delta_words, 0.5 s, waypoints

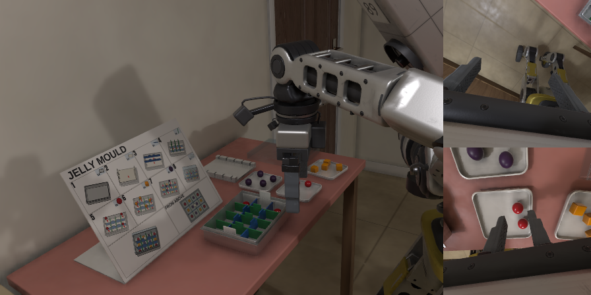R 191 579 1182, 0 100 0, 45 0 89, 34. L 100 331 605, 0 100 0, 29 0 96, 110. Base. Camera 647, -3 38 92, 100 8 0

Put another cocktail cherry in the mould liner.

R down 42 away 1 tipaway 0 L right 0 B500500500
